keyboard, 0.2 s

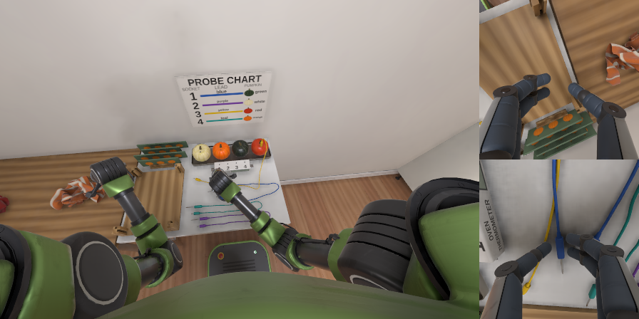R -102 814 341, -4 100 2, 27 3 -96, 21, tips 0 -20 146, 12 18 146, -12 19 147. L -527 658 267, -20 98 -2, -92 -18 36, 26, tips 0 22 145, 12 -21 147, -12 -21 147. Base. Camera 1701, 0 84 54, 100 0 0

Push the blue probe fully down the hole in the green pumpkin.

R> f7 x11 thumb 0 3 0 index 0 -2 1 middle 0 -3 0
